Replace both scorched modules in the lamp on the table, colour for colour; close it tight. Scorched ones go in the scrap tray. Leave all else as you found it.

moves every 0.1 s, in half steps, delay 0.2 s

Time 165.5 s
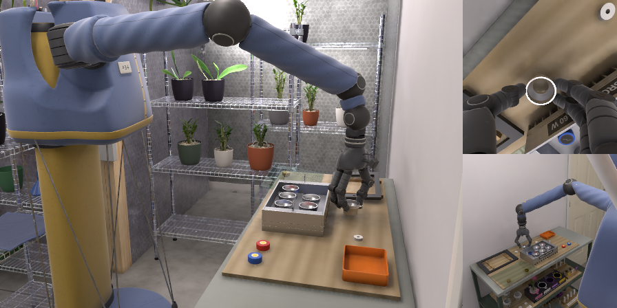C514 R591620570500600501413500451045t500466676i515533678m485534678e496484539

R498498502
hold
Rt500507498i500495499m500495499
Rt500502500i500498500m500498500
Rt500499500i500501500m500501500
Rt500498500i500502500m500502500
Rt500497500i500503500m500504500
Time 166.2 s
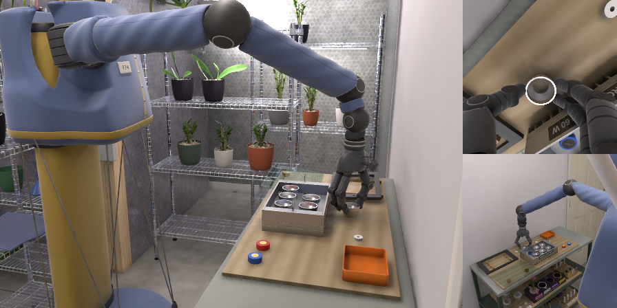C514 R591621570500600501413501451052t500462677i515537678m485537678e496484539

Ri500503500
Rm500502500
Rt500499500
R498494502t500499500
R498480502
R497462503
R493440504
R486428509
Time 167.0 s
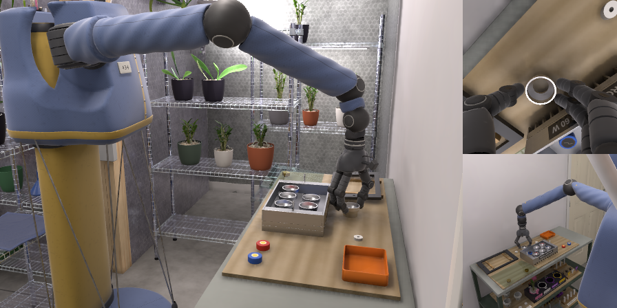C514 R591618570500600501413501451054t500461677i515538678m485538678e495482538

R466426520
R442436536
R426450545
R416466548e475470473
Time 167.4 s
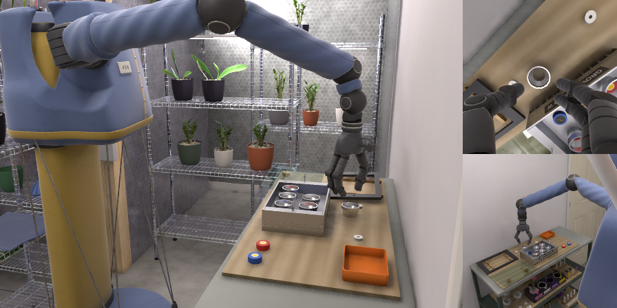C514 R584602574501600501413501451054t500461677i515538678m485538678e490471533

R419478549e481480478
R426486545
R453510529
R482528512
